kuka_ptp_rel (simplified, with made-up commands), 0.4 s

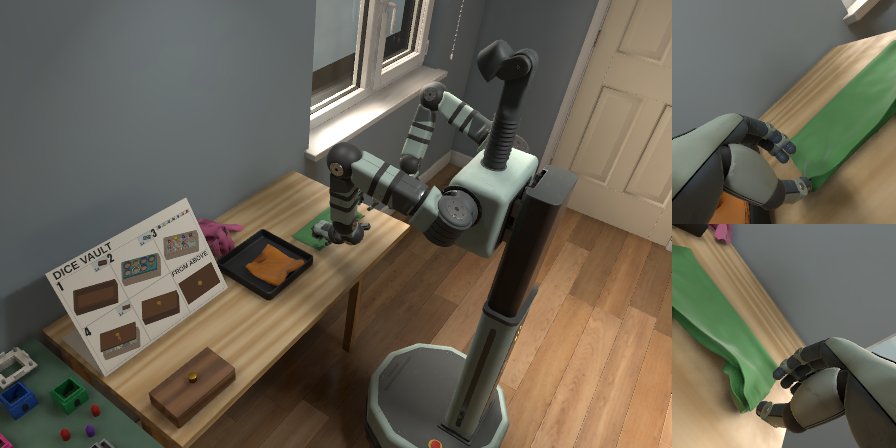R joints 111 9 27 122 28 61 -1, 479 -112 58, 28 3 -96, 95 11 28, 26, tips 13 20 105, 17 58 105, 3 59 106, -10 60 102. L joints 112 9 5 120 -25 58 -29, 487 129 51, 27 -21 -94, -95 8 -30, 26, tips 13 -20 104, 20 -59 105, 5 -59 105, -8 -34 55. Torso joints 735. Base. Camera -263 1276 1194, 41 -67 -62, -82 -57 8

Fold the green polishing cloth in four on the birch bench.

R: PTP_REL {A1 5.68, A2 0.97, A3 -2.20, A4 2.62, A5 -6.54, A6 -6.47, A7 -4.75}
R: GRIP(26.2)
L: PTP_REL {A1 5.98, A2 0.55, A3 3.23, A4 3.21, A5 12.72, A6 -4.68, A7 8.01}
L: GRIP(26.3)
